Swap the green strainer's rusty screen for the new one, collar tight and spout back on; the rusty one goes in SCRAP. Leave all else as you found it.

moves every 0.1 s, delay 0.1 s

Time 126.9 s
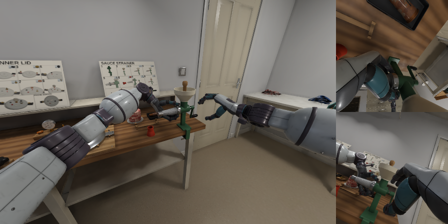C523 R555562395445562556473423558076t521509653i530606655m506606655e661551261 L512572418600503492503400494055t521485653i529409655m506410655e417564315 E496523

L500500500504500502500t500492499i500503499m500500499
L500498499507500503500t501482498i500505498m500499498
L500498499512500505500t501476497i500512497m500502498
L500498500516500508500t501479498m500504499
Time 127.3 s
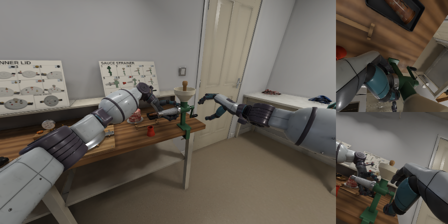C523 R555562395445562556473423558076t521509653i530606655m506606655e661551261 L512572418599508492507401485052t522482653i530409654m506410654e414564314 E496523

L500498500522500510500t500479498i500514498m500506499e477494493
L501498499526500512500t500480497
L501498498528500513500t500479497
L501498497529500513500
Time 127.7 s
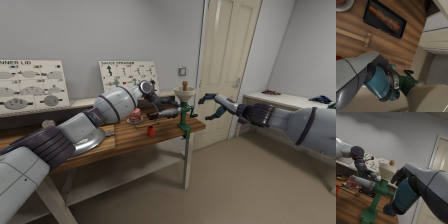C523 R555562395445562556473423558076t521509653i530606655m506606655e661551261 L512571418597524497520412457052t522482653i530410655m505410654e408562312 E496523

L502498497529500513500
L502499497529500513500e478492491
L502499496529500513500
L502499496529500513500
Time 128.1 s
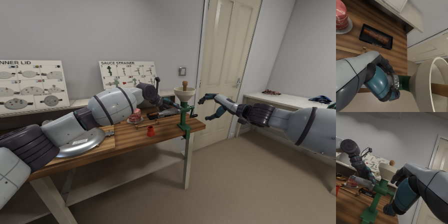C523 R555562395445562556473423558076t521509653i530606655m506606655e661551261 L512570417590542513536447423051t523482653i531409655m505410654e396558308 E496523

L502500496529500513500
L503501496529500513500
L503501495529500513500e492510495
L503501495529500513500t498480497i499514497m501506498e494516495
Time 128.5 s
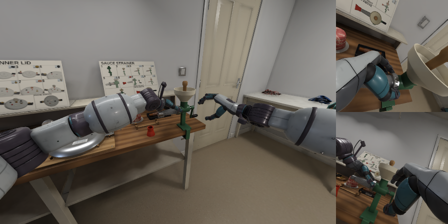C523 R555562395445562556473423558076t521509653i530606655m506606655e661551261 L513570417582549530542484411051t523481653i531409655m505410655e393559306 E496523

L503502495529500513500e496522495
L503502496529500513500e498527494
L503502496529500512500e500531494
L503503496529501512500e501535493
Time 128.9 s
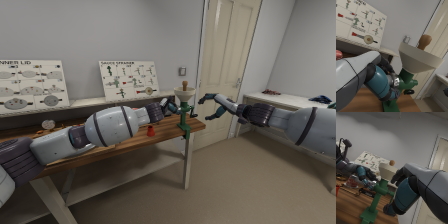C523 R555562395445562556473423558076t521509653i530606655m506606655e661551261 L513570416572549550541529413051t522481653i531408655m506409655e391566303 E496523

L502503496529501512500e502537492
L502503496530500513500e504538491
L502504496530500513500e506538491
L502504497529500512500e507537490
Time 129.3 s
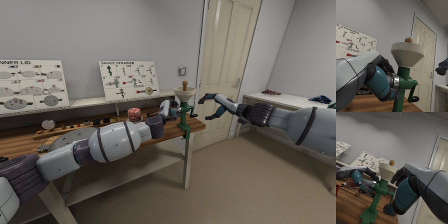C523 R555562395445562556473423558076t521509653i530606655m506606655e661551261 L513570415562535570530572437051t522480653i530408655m505409655e392583300 E496523

L502504497525501511500e507532491
L501503498522501509500e507526493
L501503499516500507500
L500502499511500504500
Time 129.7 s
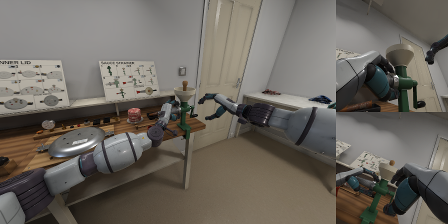C523 R555562395445562556473423558076t521509653i530606655m506606655e661551261 L514571415559522578519590460051t521480653i530409655m505409655e394591297 E496523

L500502499506500502500
hold
L500501500
hold
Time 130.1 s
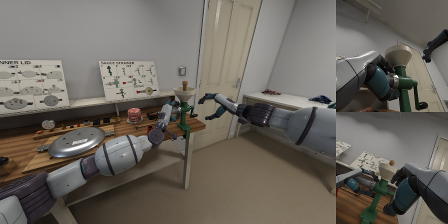C523 R555562395445562556473423558076t521509653i530606655m506606655e661551261 L514571415558518579516593467051t521480653i530409655m505409655e395595297 E496523

Lt500485498i499512498m501507499
Lt500494499i500505499m500503499
L500501500499500500500t500501500i500499500m500499500
L500501500498500500500
L500500500497500499500t500501500m500499500
L500500501495500498500t500501500i499500500
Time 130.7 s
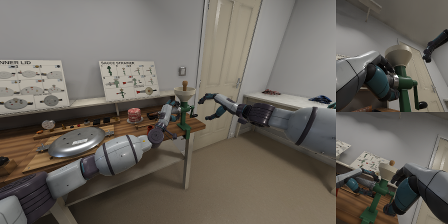C523 R555562395445562556473423558076t521509653i530606655m506606655e661551261 L514571415558519579517592465055t521482653i531406655m505407655e395595297 E496523

L500500501492500496500t500503500i500498500m500498500
L499499502486500494500t500505500i500493500m500492500e496487503
L499498502480500491500t500507500i500489499m501488499
L499496502475500489500t501505500i499490499e492465510
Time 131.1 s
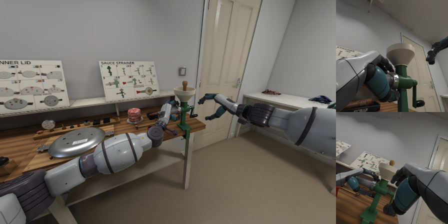C523 R555562395445562556473423558076t521509653i530606655m506606655e661551261 L514571415560526575523585452063t521485653i531402655m505402655e394593297 E496523

L499499502471500487500t501502500i499496500m500496500e491456512
L497496504468500487500
L498499504466500486500t500499500i500502500m500501500e494457509
L498499503466500486500m500501500e497457509
